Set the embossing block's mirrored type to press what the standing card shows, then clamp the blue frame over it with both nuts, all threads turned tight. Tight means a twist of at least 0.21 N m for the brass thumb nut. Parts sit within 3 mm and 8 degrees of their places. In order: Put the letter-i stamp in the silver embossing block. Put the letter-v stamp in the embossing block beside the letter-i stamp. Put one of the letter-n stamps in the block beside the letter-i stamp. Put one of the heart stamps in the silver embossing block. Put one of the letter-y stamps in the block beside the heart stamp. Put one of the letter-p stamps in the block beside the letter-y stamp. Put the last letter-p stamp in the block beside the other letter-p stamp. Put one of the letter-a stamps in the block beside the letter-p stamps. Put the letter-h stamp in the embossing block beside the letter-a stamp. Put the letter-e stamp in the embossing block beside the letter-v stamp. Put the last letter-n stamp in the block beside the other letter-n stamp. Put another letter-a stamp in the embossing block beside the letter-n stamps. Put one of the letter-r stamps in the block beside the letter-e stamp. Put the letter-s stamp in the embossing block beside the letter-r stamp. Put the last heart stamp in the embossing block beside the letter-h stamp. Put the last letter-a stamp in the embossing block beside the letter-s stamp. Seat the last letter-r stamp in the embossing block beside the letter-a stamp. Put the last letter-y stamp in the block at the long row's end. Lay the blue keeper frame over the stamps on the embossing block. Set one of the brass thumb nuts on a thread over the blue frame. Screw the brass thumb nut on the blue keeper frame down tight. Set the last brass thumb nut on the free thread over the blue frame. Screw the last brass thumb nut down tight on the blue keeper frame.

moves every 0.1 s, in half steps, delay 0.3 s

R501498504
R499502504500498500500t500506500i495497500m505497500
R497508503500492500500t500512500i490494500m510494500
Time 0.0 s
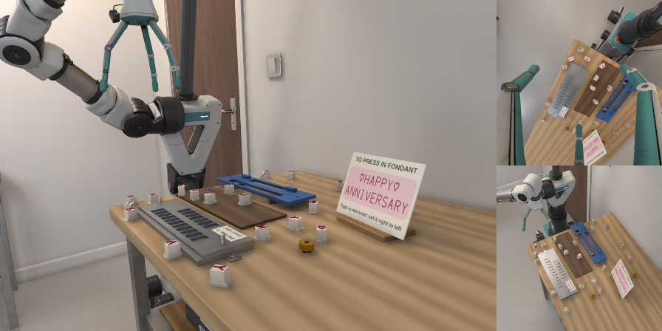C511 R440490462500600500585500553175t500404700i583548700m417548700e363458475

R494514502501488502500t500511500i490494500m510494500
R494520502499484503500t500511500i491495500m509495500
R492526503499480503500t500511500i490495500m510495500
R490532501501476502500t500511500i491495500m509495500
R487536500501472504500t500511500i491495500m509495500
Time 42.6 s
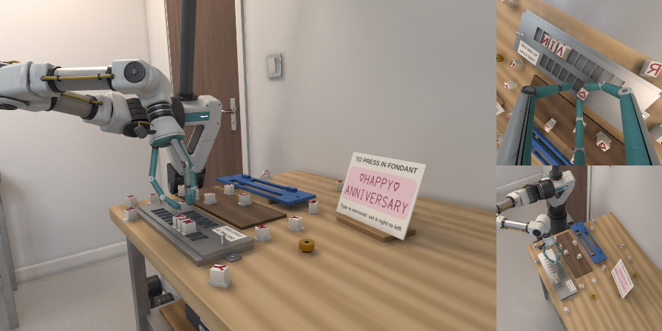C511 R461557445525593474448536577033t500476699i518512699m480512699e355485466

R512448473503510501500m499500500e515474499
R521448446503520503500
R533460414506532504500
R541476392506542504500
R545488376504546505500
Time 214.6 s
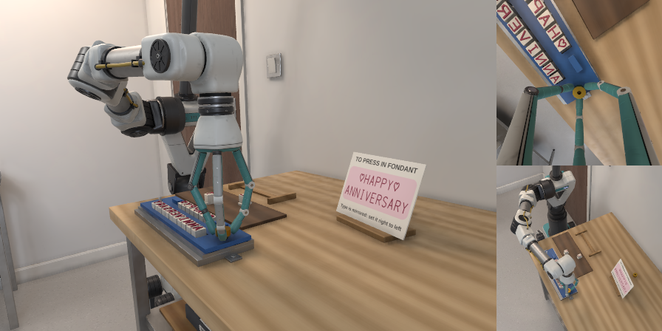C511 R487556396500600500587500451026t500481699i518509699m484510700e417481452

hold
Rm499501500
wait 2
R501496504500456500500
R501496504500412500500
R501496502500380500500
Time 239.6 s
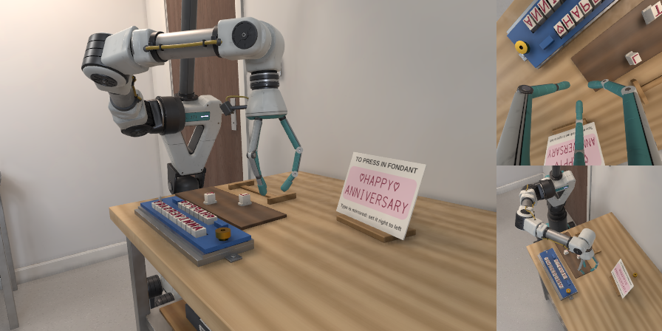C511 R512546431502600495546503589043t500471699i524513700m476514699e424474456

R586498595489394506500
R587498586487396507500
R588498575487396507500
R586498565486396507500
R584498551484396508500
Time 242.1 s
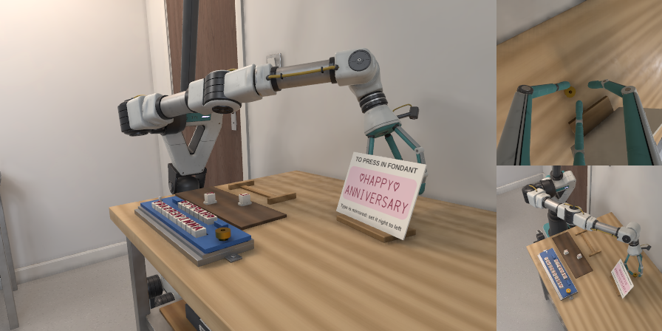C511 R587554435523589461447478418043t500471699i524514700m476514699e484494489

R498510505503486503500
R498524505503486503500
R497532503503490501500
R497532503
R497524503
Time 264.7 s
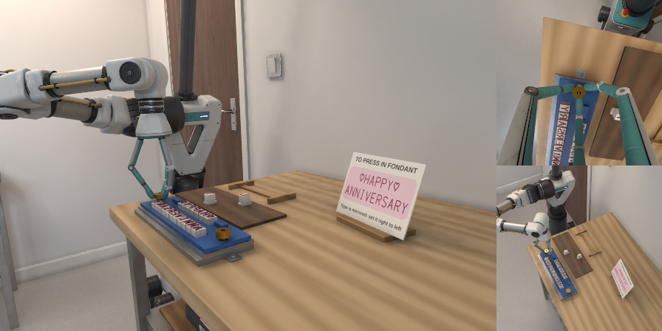C511 R442556462500600500598500522022t500482699i515508699m485509699e354491465

Rt500498500i501502500m498501500e496484508
Rt500496500i503502500m497502500
Rt500498500
Rt500498500i502501500m498501500
R499496503500492500500i501501500m498501500
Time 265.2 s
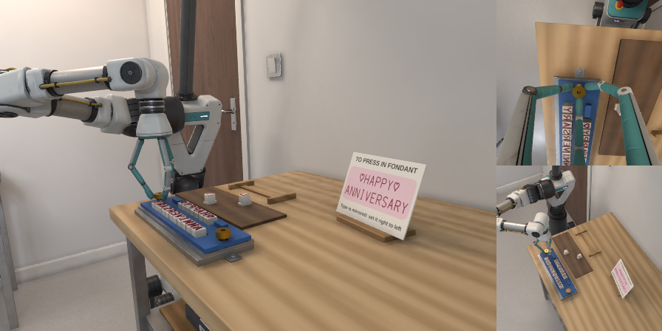C511 R442556462500600500599500513029t500479699i518510699m482510699e354488465

R499496503500456500500
R501498502500414500500
R501498504500384500500e494510500
R501498504500372500500
R501496504500370500500
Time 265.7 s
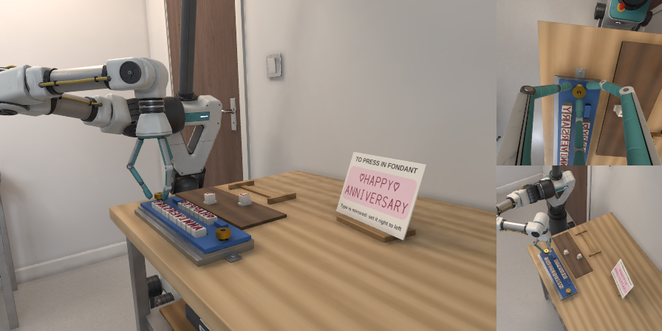C511 R442556462500600500598500522035t500476699i521512699m479512699e354488465

R501498502500370500500e496510499
R501498502500370500500
R499496503500370500500
R499496503500370500500e497510499
R501498502500370500500
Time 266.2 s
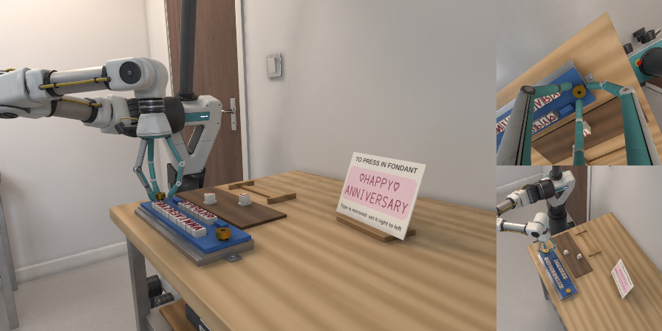C511 R442556462500600500540500592035t500476699i521512699m479512699e354490465

R501498504500370500500
R501498504499370498500e496506501
R501498502499370498500
R501496502499370498500
R501498502498370501500
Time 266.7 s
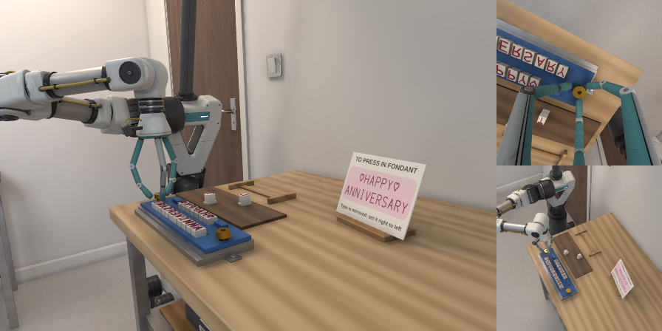C511 R442556462500600501444499583035t500476699i521512699m479512699e354492464

R501498502498370501500e496510499
R499496504500370500500
R499496504500370500500
R501496502500370500500e496504501
R501498502500370500500
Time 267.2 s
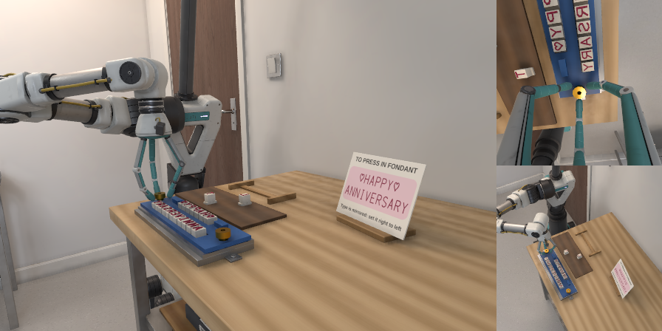C511 R442556462500600500400500496035t500476699i521512699m479512699e354493464

R501498502500370500500
R501498504500370500500
R501498502500370500500e498506501
R501498504500370500500
R501496502500370500500
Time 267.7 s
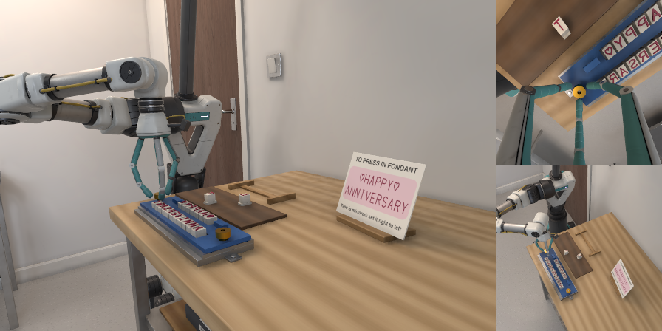C511 R442556462500600500449500414035t500476699i521512699m479512699e354494464

R501498502500370500500t500502500i498499500m502499500
R501498502500370500500t500504500i496498500m504498500e496506501
R501498504500374500500
R501496504500400500500t500504500i496498500m503498500
R501498504500432500500t500504500i496498500m503498500
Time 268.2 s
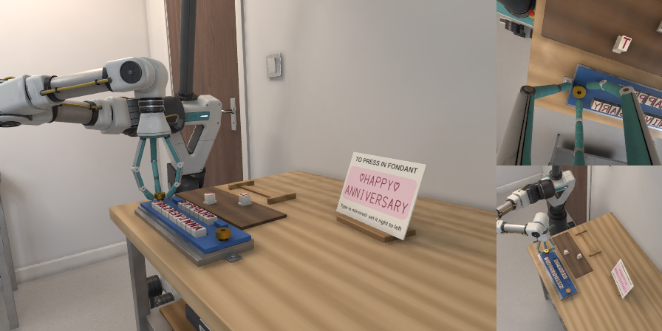C511 R442556462500600500555500416033t500477699i520511699m480512699e355496463

R501498502500474500500t500501500i499499500m501499500
R501498502500512500500t500504498i495496498m506497498
R501498502500558500500t500507498i491494497m509496497
R501498502500594500500e495496504
R501496502498618501500i490496497m507495498
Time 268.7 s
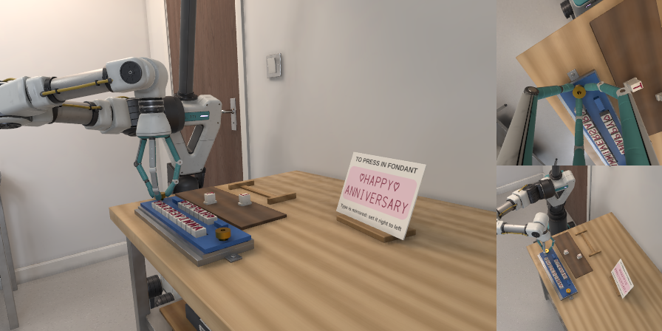C511 R442556462500600500591500459025t500481699i516509700m484509699e355497463

R501496502498626501500t500506498m507493497
R501496502500628500500t500507498i489497496
R499496503500628500500i488498496e493498505
R499496503500628500500m508493497
R501496502498628501500t500508498i488497497
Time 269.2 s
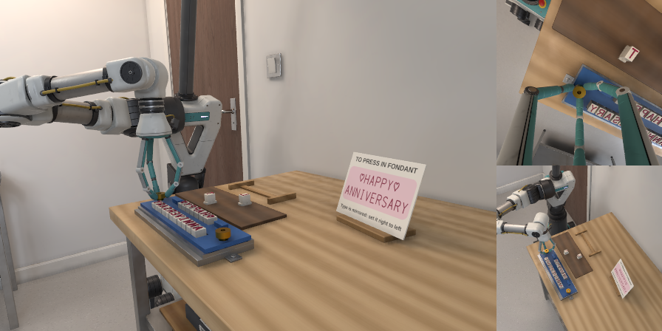C511 R442556462500600500537500407022t500482699i516507699m485509699e355496463

R501498502498628501500t500509497i486496496m510492496e495494504
R499498503500628500500t500510497m511491496
R499496504500628500500
R499496503500628500500i486496495e493496505
R501496504500628500500
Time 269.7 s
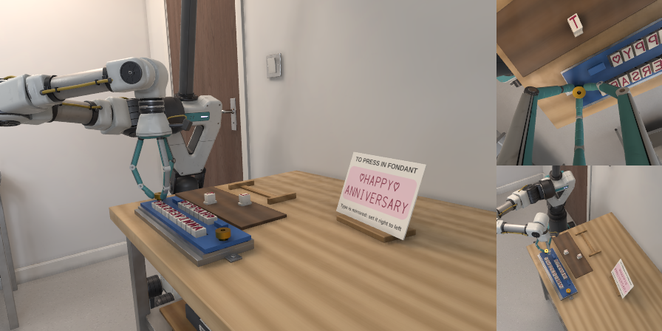C511 R442556462500600500451500413022t500482699i515508699m485509699e355495464

R501496504500628500500
R499496504500628500500e495496504
R499496504500628500500
R499496504498626501500
R501496504500626500500e495494504
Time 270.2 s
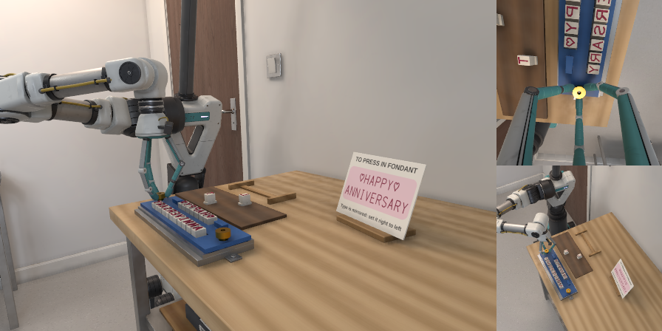C511 R442556462500600501400500493022t500483699i515508699m485509699e354493464

R501496504500628500500
R501496504500628500500
R501498504500628500500
R501498504500628500500e496496501
R501496504500628500500
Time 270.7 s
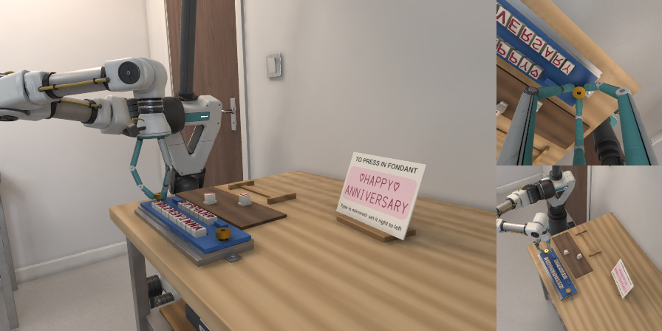C511 R442556462500600500447500585022t500482699i515508699m485508699e353491465

R501496504500628500500
R501498502500628500500
R503496501500628500500
R503496501500628500500
R503496501500620500500
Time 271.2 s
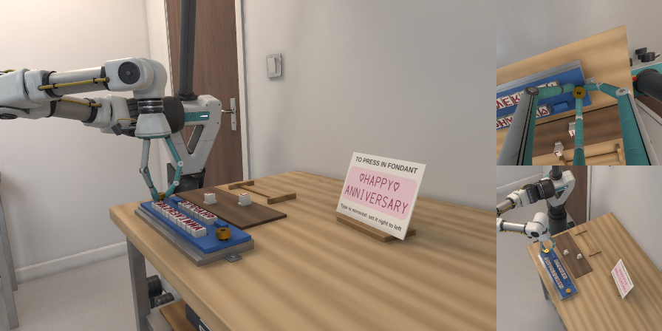C511 R442556462501600500533500595022t500483699i515508699m485508699e353491465

R501496502500584500500
R501496502500544500500
hold
hold
Re498486505
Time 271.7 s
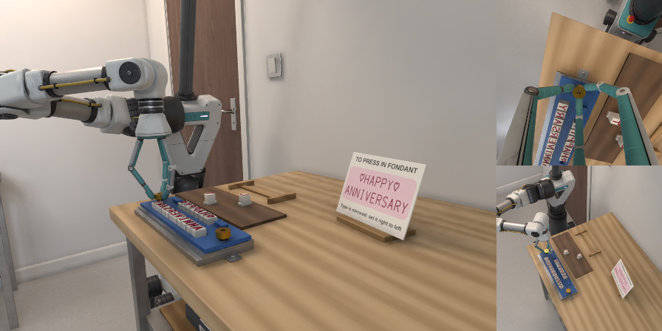C511 R442556462500600500595500533022t500483699i515508699m485509699e354491465

Re496488508
hold
hold
hold
R501496502500514500500t500507498i489497497m509493496
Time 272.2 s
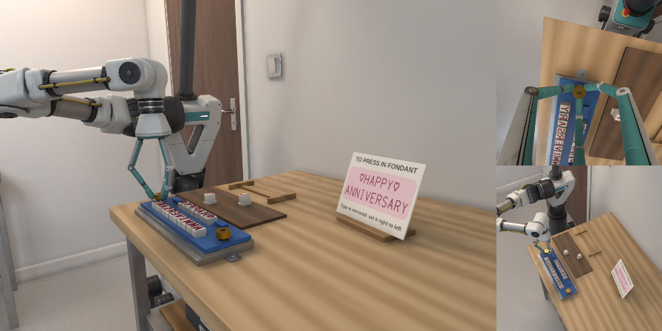C511 R442556462500600500596500526022t500483699i515508699m485509699e354489466

R501496502500528500500t500502499i496499499m503498499
R501496502500526500500t500499500i501500500m499500500
Rt500499500i501501500m499500500
Rt500498500i501501500m498500500
Rt500498500i501502500m498501500
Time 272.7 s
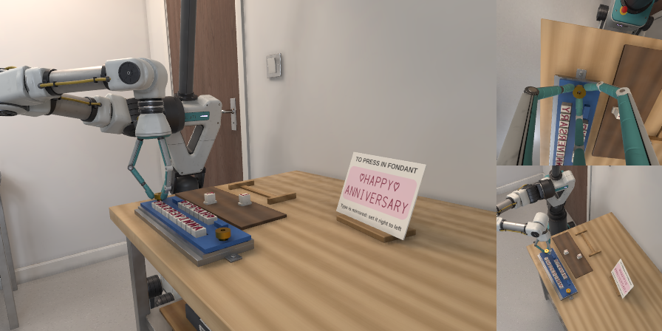C511 R442556462500600500599500517023t500482699i516508699m484510699e353489466

Rt500497500i502502500m497502500
hold
R501498502500490500500t500498500i502501500m498501500
R501498502500452500500t500498500i502501500
R501498502500410500500t500498501e499504503
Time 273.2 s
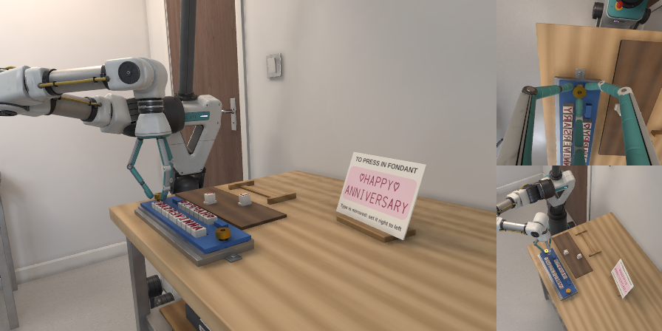C511 R442556462500600500599500513031t500478699i519511699m481511699e353489466

R501498504500382500500
R501498504498372501500
R501498504498370501500
R501498502500370500500e496510499
R501498502500370500500
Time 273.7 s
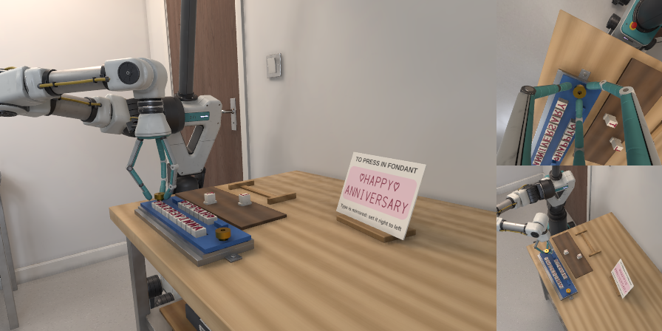C511 R442556462500600500578500563035t500476700i521512700m480512699e354490465

R501496502500370500500
R501498504500370500500
R501498504500370500500e497510499
R501498504500370500500
R501496502500370500500e496502501
